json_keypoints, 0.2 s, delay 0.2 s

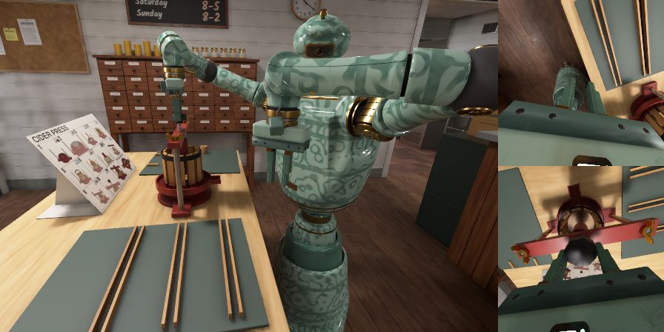R 508 -205 303, 0 -1 -100, 34 94 0, 53. L 418 242 227, 0 0 -100, 53 -85 0, 22. Base. Camera 726 628 442, -48 -80 -36, -86 51 2
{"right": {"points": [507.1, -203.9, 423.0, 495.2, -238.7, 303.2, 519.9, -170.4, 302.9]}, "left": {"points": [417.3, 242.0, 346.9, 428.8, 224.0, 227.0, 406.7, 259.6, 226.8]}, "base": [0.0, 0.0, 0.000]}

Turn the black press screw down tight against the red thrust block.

{"right": {"points": [504.5, -203.7, 422.2, 475.1, -212.6, 302.1, 534.9, -193.9, 302.4]}, "left": {"points": [415.8, 242.0, 347.6, 427.5, 224.1, 227.7, 405.3, 259.6, 227.6]}}
